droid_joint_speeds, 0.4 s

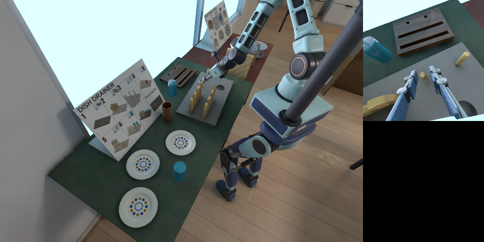R joints 17 49 46 140 32 -41 127, 442 207 77, 52 27 -81, 47 -88 0, 32. Torso joints 404. Base. Camera -308 780 796, 55 -33 -77, -46 -89 4

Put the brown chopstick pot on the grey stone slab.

[0.04, -0.61, 0.20, 0.10, 0.45, 0.39, -0.06, 0.48, 0.000, 0.000, 0.000, 0.000]
